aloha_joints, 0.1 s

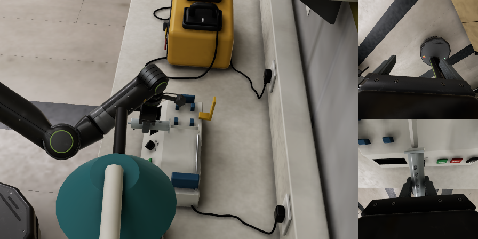R joints 29 58 77 64 -111 42, 506 -531 149, 0 14 -99, -69 -71 -11, 29. L joints -10 146 141 -55 42 -142, 311 319 277, 0 0 -100, 0 -100 0, 110. Torso joints 769. Camera -152 -1336 1301, 48 48 -73, 75 -66 5
[-0.169, 2.553, 2.463, -0.953, 0.733, -2.485, 1.00, 0.504, 1.012, 1.336, 1.110, -1.932, 0.736, 0.27, 0.769]

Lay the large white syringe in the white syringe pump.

[-0.169, 2.552, 2.463, -0.953, 0.734, -2.485, 1.00, 0.565, 0.978, 1.278, 1.047, -1.917, 0.921, 0.00, 0.769]
